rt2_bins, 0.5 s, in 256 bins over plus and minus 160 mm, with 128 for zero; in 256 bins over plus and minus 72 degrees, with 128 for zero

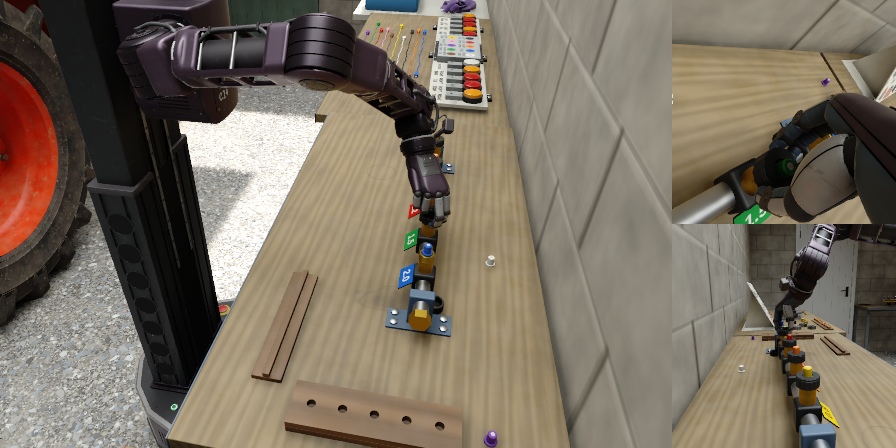R 545 -137 952, 0 0 -100, 48 -88 0, 27, tips 13 19 104, 21 59 105, 6 60 105, -8 33 50, -18 33 45. Base. Camera 512 -911 1495, -15 79 -60, 98 19 0

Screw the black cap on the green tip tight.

0 128 128 128 128 128 103 144 127 116 130 129 137 129 128 136 129 128 128 128 128 128 129 128 128 128
